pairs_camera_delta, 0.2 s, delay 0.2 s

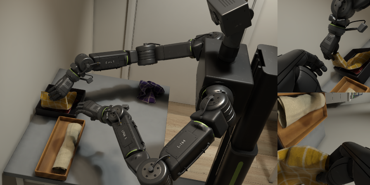R -365 24 1488, -73 45 51, -14 63 -76, 0, tips 11 33 105, 18 43 106, 2 45 107, -11 39 102, -23 40 92. L -206 85 1382, -43 40 81, 72 69 4, 43, tips 13 -12 104, 18 -67 105, 3 -67 105, -11 -68 102, -23 -69 92. Base. Camera 1111, 11 -77 -63

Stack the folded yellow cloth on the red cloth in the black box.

R: position x=+7 y=-22 z=+35 rotation rx=-11.6 ry=-2.1 rz=+0.7 grip=+1 thumb thumb_x=+4 thumb_y=+25 thumb_z=-11 index index_x=-2 index_y=-14 index_z=-6 middle middle_x=+2 middle_y=-10 middle_z=-5 ring ring_x=+0 ring_y=+1 ring_z=+0 little little_x=+0 little_y=+0 little_z=+0 | L: position x=+0 y=+0 z=+0 rotation rx=-0.1 ry=+0.0 rz=+0.0 grip=-1 thumb thumb_x=+0 thumb_y=+0 thumb_z=+0 index index_x=+0 index_y=+0 index_z=+0 middle middle_x=+0 middle_y=+0 middle_z=+0 ring ring_x=+0 ring_y=+1 ring_z=+0
